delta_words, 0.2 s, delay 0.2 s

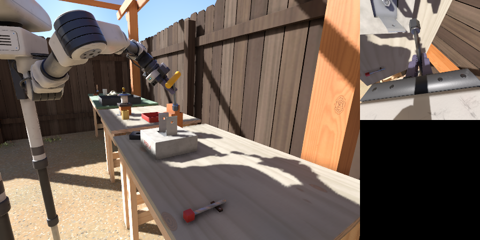R -31 61 845, 68 73 8, 42 -47 78, 11. Base. Camera 358, 0 23 97, 100 -1 0

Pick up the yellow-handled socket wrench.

R left 33 down 2 away 44 tipnear 28 ccw 23 tipright 2 close 11 B500500500
